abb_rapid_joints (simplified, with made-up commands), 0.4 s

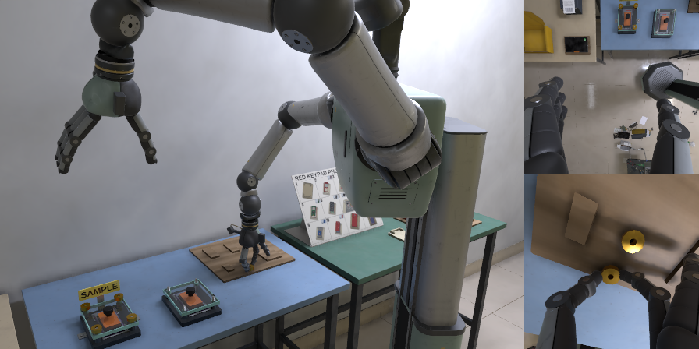R joints 71 69 -122 100 -41 -15 -124, 352 -431 809, -1 -1 -100, -48 -88 1, 21, tips 0 -22 145, 23 97 134, 0 17 146, -23 97 134. L joints 143 37 -124 86 -79 39 164, 591 257 1387, 20 -17 -97, -87 -49 -9, 126, tips 0 76 145, 23 -74 147, 0 -74 147, -23 -74 147. Torso joints 882. Base. Camera 337 1012 1588, -2 -96 -29, -100 1 1
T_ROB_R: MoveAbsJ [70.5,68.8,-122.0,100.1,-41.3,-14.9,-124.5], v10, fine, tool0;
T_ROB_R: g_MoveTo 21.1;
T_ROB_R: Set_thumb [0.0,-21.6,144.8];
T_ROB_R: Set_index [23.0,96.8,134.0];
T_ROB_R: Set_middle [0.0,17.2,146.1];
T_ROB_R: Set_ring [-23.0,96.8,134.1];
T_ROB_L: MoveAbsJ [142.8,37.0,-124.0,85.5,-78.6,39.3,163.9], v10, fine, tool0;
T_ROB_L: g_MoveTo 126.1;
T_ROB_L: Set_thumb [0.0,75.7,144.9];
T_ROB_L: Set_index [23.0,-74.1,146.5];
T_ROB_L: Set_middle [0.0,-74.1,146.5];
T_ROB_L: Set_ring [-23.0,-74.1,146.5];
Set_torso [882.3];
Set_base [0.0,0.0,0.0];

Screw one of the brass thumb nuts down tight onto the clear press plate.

T_ROB_R: MoveAbsJ [71.0,69.2,-121.8,100.8,-42.0,-15.0,-124.3], v10, fine, tool0;
T_ROB_R: g_MoveTo 6.0;
T_ROB_R: Set_thumb [0.0,-11.9,141.9];
T_ROB_R: Set_index [23.0,89.1,139.7];
T_ROB_R: Set_middle [0.0,6.1,142.4];
T_ROB_R: Set_ring [-23.0,89.2,139.7];
